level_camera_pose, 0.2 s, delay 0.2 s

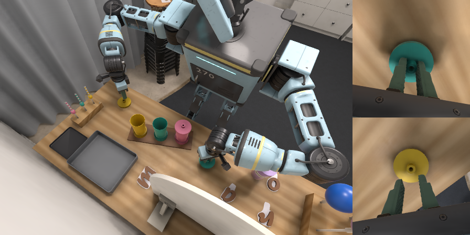R -253 743 620, 0 100 0, -45 0 89, 26. L 175 785 284, 0 100 0, -97 0 -25, 18. Base. Camera 814, 3 84 54, 100 -4 0
R437686405500600500455500589026 L544696321500600500403500475018 B500500500

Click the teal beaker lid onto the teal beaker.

L540679323501600500403500475014
